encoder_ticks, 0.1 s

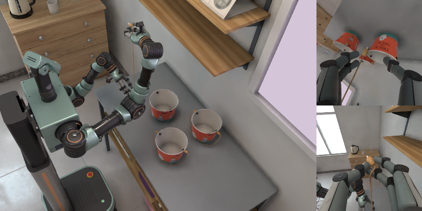R joints 83 -12 81 72 -97 75, 516 76 692, 7 98 -17, 100 -7 0, 0, tips 0 -6 144, 12 17 149, -12 -2 142. L joints 20 6 124 50 -107 -93, 505 104 237, 36 -65 -67, 63 70 -34, 52, tips 0 39 146, 12 -30 147, -12 -29 147. Torso joints 696. Base. Camera -13 -1003 1576, 35 53 -77, 86 -51 4
2994,1911,2974,2864,948,2897,0,0,-6,144,12,17,149,-12,-2,142,2279,2119,3460,2612,832,993,52,0,39,146,12,-30,147,-12,-29,147,696,0,0,2048

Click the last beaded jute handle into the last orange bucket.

2994,1911,2974,2864,948,2898,0,0,6,138,12,-3,141,-12,-2,142,2289,2073,3451,2562,793,978,39,0,30,146,12,-25,147,-12,-25,147,696,0,0,2048
